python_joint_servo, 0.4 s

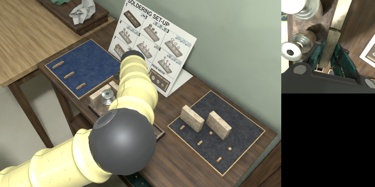R joints 142 39 27 110 -57 -58 -40, 694 -288 91, 0 0 -100, 98 -18 0, 24. Torso joints 505. Camera 199 -687 977, 49 36 -79, 60 -80 0
arm.servo_j([2.471, 0.675, 0.468, 1.928, -1.003, -1.015, -0.692])
arm.gripper.move(0.024)
torso.move(0.505)

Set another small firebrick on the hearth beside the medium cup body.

arm.servo_j([2.462, 0.672, 0.463, 1.930, -1.008, -1.001, -0.688])
arm.gripper.move(0.013)
